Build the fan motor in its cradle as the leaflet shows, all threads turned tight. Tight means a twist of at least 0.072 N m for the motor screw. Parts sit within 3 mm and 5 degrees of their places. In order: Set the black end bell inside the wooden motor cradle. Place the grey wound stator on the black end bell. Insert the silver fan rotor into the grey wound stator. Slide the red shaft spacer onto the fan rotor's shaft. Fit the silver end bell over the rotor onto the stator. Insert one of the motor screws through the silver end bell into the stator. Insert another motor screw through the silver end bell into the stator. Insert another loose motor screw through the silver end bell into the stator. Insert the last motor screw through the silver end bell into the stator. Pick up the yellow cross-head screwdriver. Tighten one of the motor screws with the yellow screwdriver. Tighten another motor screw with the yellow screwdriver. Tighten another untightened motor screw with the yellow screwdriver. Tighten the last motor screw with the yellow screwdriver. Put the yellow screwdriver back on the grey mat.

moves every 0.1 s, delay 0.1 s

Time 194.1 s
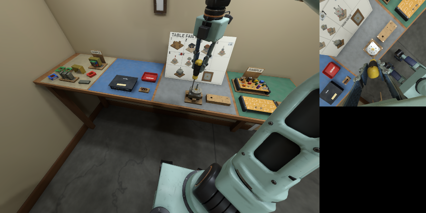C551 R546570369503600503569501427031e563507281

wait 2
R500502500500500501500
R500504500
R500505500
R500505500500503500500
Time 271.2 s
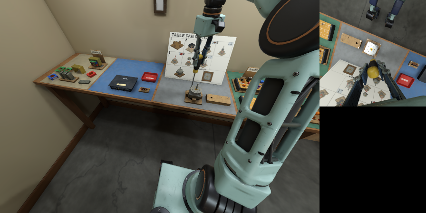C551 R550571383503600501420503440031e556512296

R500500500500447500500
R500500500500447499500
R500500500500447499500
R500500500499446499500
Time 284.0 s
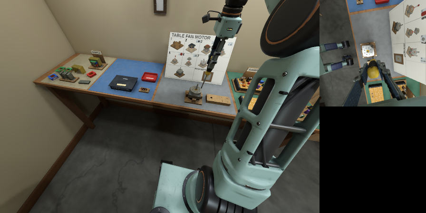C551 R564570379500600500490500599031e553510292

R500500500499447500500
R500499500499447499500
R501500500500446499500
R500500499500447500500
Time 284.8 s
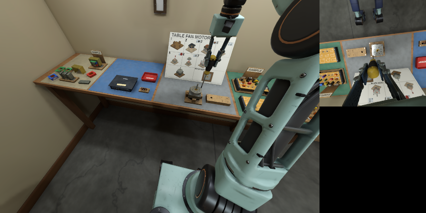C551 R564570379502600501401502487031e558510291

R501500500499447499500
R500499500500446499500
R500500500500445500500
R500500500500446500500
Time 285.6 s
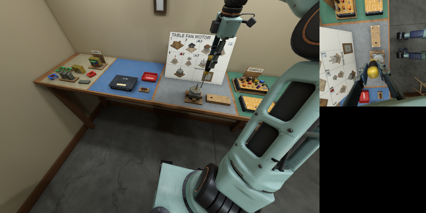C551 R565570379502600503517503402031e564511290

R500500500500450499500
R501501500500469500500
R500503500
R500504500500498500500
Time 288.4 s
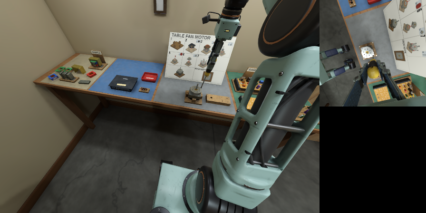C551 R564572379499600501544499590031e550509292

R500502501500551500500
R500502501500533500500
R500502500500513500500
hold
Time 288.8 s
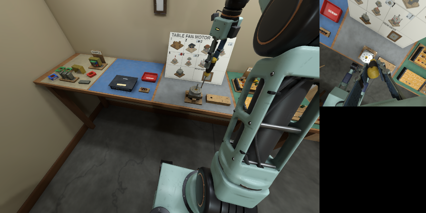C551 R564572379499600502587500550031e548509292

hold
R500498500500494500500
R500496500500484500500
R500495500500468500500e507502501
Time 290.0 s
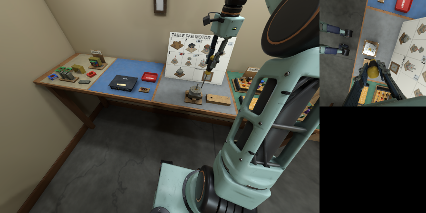C551 R564570379501600500453500588031e554510292

R501500500499446499500
R500500500499446499500
R500500500500446500500
R499500500500446500500
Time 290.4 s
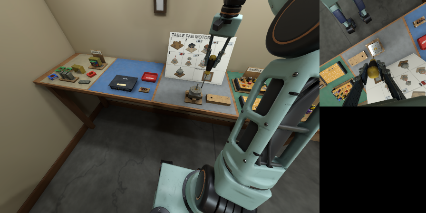C551 R564570379502600500403502526031e556510292

R500500500500447499500e509501498
R500500500499447499500
R501500499499447499500
R500499500500446500500
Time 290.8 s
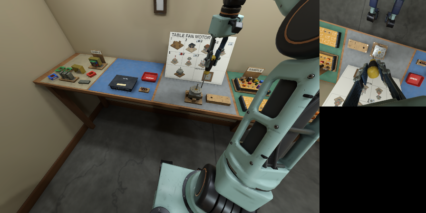C551 R565570379503600501414503449031e559510291

R500499500500446500500
R500500500500447499500
R500500500500446499500
R500500500500446499500
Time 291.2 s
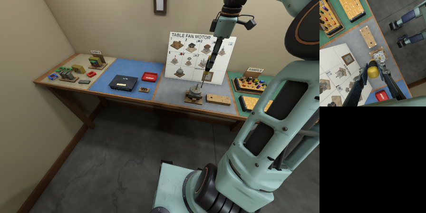C551 R564570379502600503477503403031e562511290

R500500500500446500500
R500500500499446500500e514504500
R500500500500450499500
R500501500500468500500
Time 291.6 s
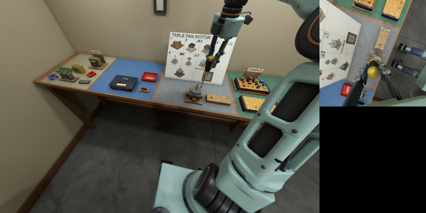C551 R565570379501600503553502416031e567512290

R499503500500488500500
R500504500
R500504500500504500500
R500503500500523500500
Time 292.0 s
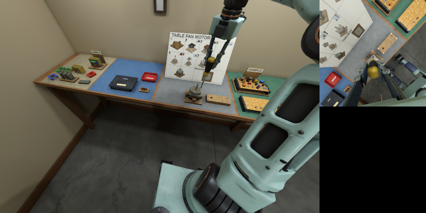C551 R564571379501600504568502427031e568512290

R500503501500544501500
R500503500500554501500
R500502500500555501500
R500502500500555500500
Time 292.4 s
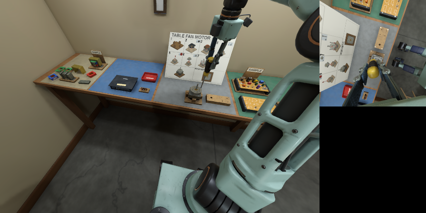C551 R565572379502600503512503401031e563511290

R500502501500556500500
R500502501500557500500
R500502501501557501500
R500502500501556500500
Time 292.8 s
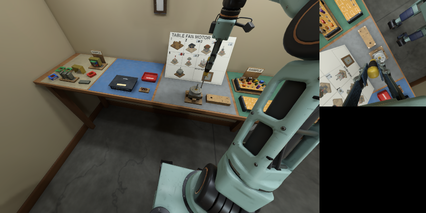C551 R564572379502600501435502424031e560510291

R500502500501555500500
R500502501500556500500
R501502501500557500500e497501502
R501502501501555500500
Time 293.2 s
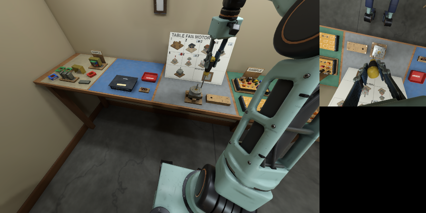C551 R564572379502600500400502496031e557510292

R501502500501556500500
R501502500500556500500
R500502501500557500500
R500502500500556500500
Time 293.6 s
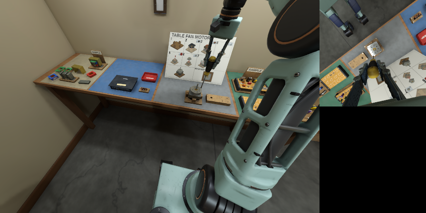C551 R564572379500600500429500570031e555510292

R500502500500556500500
R500502500500556500500
R500502500500556500500
R500502500500556500500
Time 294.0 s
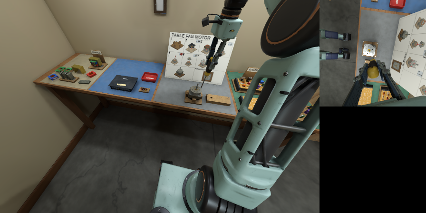C551 R564572379499600500504500600031e552509292

R501502500500556500500
R501502500500556500500
R500502500500552500500
R500502500500534500500
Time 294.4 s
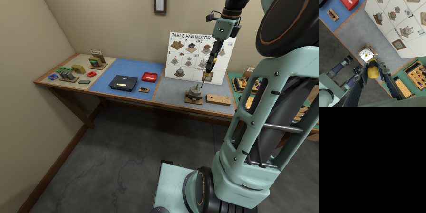C551 R564572379499600502575500566031e549509292

hold
hold
hold
R500498500500494500500
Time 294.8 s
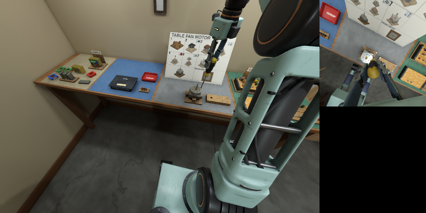C551 R564572379499600502587500550031e548509292

R500496500500485500500
R500495500500469499500
R500498500500454499500e509502502
R500500500499448499500
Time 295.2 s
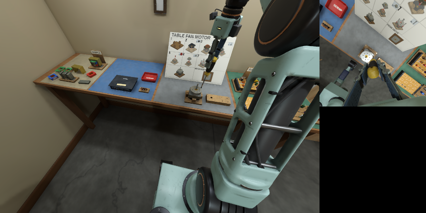C551 R564571379499600502565499576031e550509292

R501500500499446500500
R500499500500446500500
R501499500500446499500
R500500500500447499500
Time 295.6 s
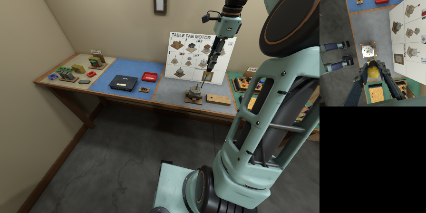C551 R564570379500600500491500600031e553510292

R500500500500447499500
R500500500499446500500
R500500500499446499500
R500501500500447499500
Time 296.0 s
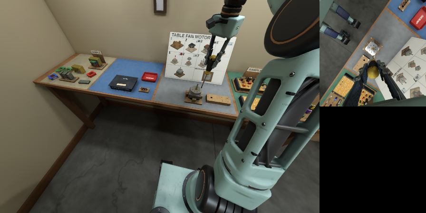C551 R564570379501600500422501562031e555510292

R500500499500446500500
R500499500500446500500
R501500501500447499500
R500500500500447499500e509501498
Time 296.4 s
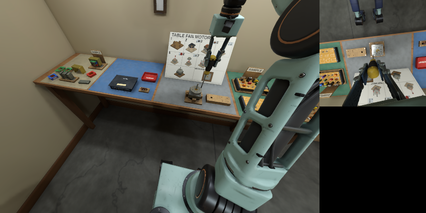C551 R564570379502600501401502487031e557510291

R500500500499446499500
R500500500499446499500
R499499500500447500500
R500499499500446500500
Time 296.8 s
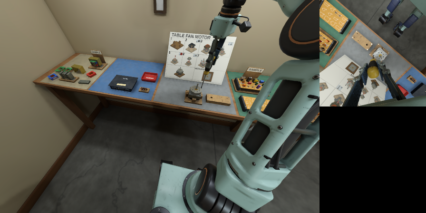C551 R564570379503600502441503419031e561510290

R501500500500447499500
R500500500500446499500
R500500500500445499500
R500500500500446500500
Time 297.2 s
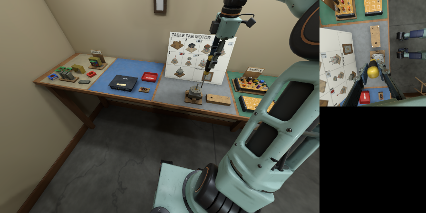C551 R565570379502600503517503402031e564511290

R500500500499450500500e513504501
R500501500500468500500
R500503500
R499504500500498500500
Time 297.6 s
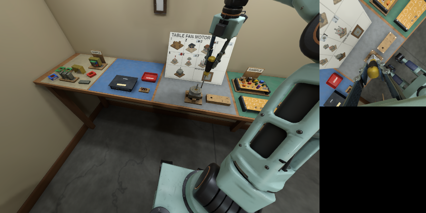C551 R565571379501600504568502427031e568512289

R500504500500503500500
R500503500500523500500
R500503500500544501500
R500503501500554501500
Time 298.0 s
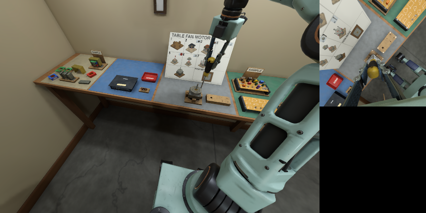C551 R564572379501600504551503414031e566511290

R500502501500556500500
R500502501500557500500
R500502500500557501500
R501502500501556501500
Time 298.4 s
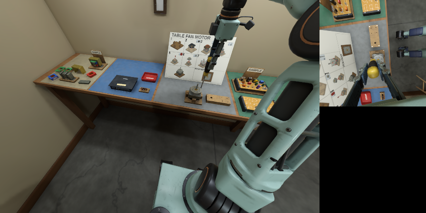C551 R565572379502600502471503404031e561510290

R500502501500556500500
R500502501500556500500
R500502501500556500500e495500502
R501502500501556500500
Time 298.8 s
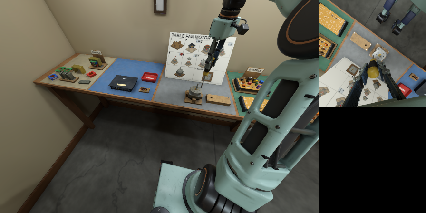C551 R564572379502600501410502456031e558510291

R501502501501556500500
R500502501501556500500
R500502501500556500500
R501502500500557500500
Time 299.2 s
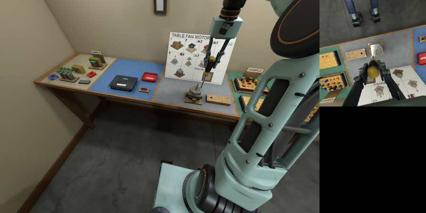C551 R564572379501600500407501536031e555510292

R501502500501556500500
R501502500500556500500
R500502501500556500500
R500502501500556500500
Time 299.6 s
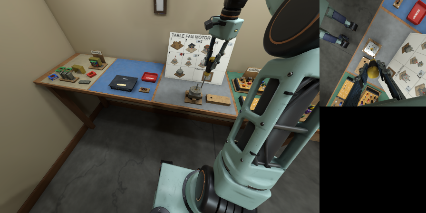C551 R564572379500600500464500593031e553510293

R500502500500556500500
R501502500500556500500
R501502500500556500500e497499498
R500502500500556500500
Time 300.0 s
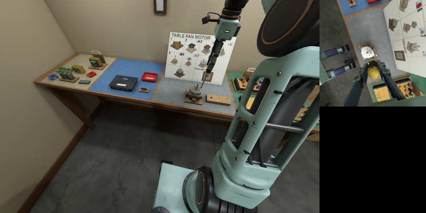C551 R564572379499600501544499590031e550509292

R501502500500552500500
R500502500500533500500
R500502500500513500500
hold
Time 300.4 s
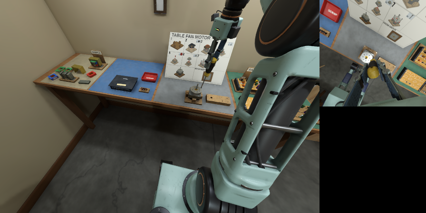C551 R564572379499600502587500550031e549509292

hold
R501498500500494500500
R501496500500484500500
R500495500500468499500
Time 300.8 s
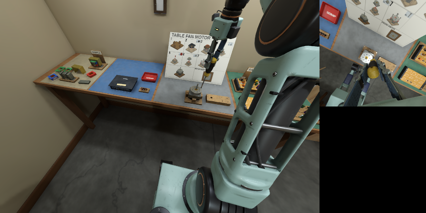C551 R565572379499600502583500555031e549509291

R499498500500454499500
R500500500499449499500
R501500500499447499500
R500499500500446500500
